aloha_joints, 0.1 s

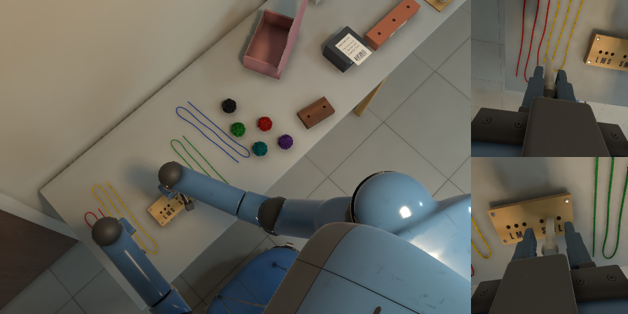R joints -22 22 64 -2 -81 23, 544 -32 902, 9 0 -100, 0 -100 0, 42. L joints -3 11 94 0 -100 3, 522 190 985, 9 0 -100, 0 -100 0, 19. Torso joints 845. Base. Camera 156 73 2366, 22 -21 -95, -69 -72 0
[-0.061, 0.196, 1.637, -0.007, -1.747, 0.055, 0.21, -0.392, 0.377, 1.119, -0.034, -1.417, 0.397, 0.45, 0.845, 0.000, 0.000, 0.000]

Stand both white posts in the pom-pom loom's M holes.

[-0.061, 0.196, 1.638, -0.007, -1.747, 0.055, 0.00, -0.393, 0.370, 1.145, -0.034, -1.436, 0.397, 0.45, 0.845, 0.000, 0.000, 0.000]
